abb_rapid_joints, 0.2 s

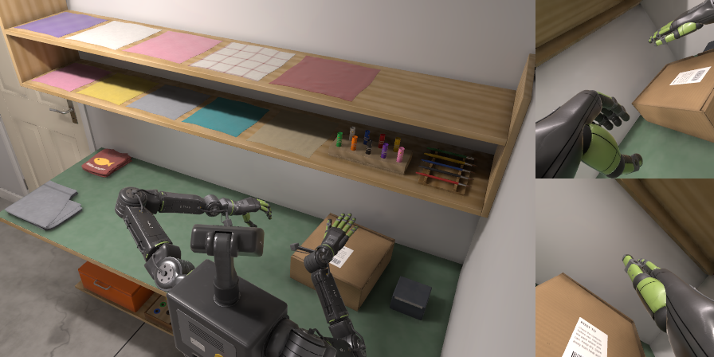R joints 42 10 -46 102 -19 -67 50, 618 -23 207, 66 2 -75, 75 4 66, 30, tips 58 103 75, 27 143 97, 4 153 103, -18 142 100, -40 117 91. L joints 133 70 -148 111 -77 2 174, 531 266 222, 41 -28 -87, -73 47 -50, 51, tips 15 -14 125, 21 -80 126, 4 -80 126, -12 -81 122, -28 -83 109. Torso joints 437. Base. Camera -555 -539 1384, 66 47 -58, 58 -81 0
T_ROB_R: MoveAbsJ [41.7,10.4,-46.2,101.8,-19.2,-67.5,49.5], vmax, fine, tool0;
T_ROB_R: g_MoveTo 30.2;
T_ROB_R: Set_thumb [57.8,102.9,74.7];
T_ROB_R: Set_index [26.7,143.2,97.2];
T_ROB_R: Set_middle [4.2,152.9,102.6];
T_ROB_R: Set_ring [-17.6,142.3,100.2];
T_ROB_R: Set_little [-39.9,117.2,90.7];
T_ROB_L: MoveAbsJ [132.6,69.7,-148.3,111.3,-76.7,2.3,173.8], vmax, fine, tool0;
T_ROB_L: g_MoveTo 51.2;
T_ROB_L: Set_thumb [15.1,-13.7,124.8];
T_ROB_L: Set_index [21.5,-79.7,126.0];
T_ROB_L: Set_middle [3.8,-80.1,125.6];
T_ROB_L: Set_ring [-12.5,-80.6,121.7];
T_ROB_L: Set_little [-27.8,-82.7,109.3];
Set_torso [436.7];
Set_base [0.0,0.0,0.0];

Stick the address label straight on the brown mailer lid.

T_ROB_R: MoveAbsJ [41.7,10.2,-46.1,101.6,-18.5,-67.9,49.3], vmax, fine, tool0;
T_ROB_R: g_MoveTo 29.9;
T_ROB_R: Set_thumb [55.7,103.7,74.6];
T_ROB_R: Set_index [26.6,143.0,97.2];
T_ROB_R: Set_middle [4.1,152.8,102.7];
T_ROB_R: Set_ring [-17.7,144.4,97.8];
T_ROB_R: Set_little [-40.1,122.7,85.2];
T_ROB_L: MoveAbsJ [132.7,69.6,-148.5,111.3,-76.8,2.2,173.9], vmax, fine, tool0;
T_ROB_L: g_MoveTo 51.6;
T_ROB_L: Set_thumb [15.1,-13.5,124.8];
T_ROB_L: Set_index [21.4,-79.9,126.0];
T_ROB_L: Set_middle [3.9,-79.9,125.6];
T_ROB_L: Set_ring [-12.4,-80.2,121.7];
T_ROB_L: Set_little [-27.7,-82.3,109.2];
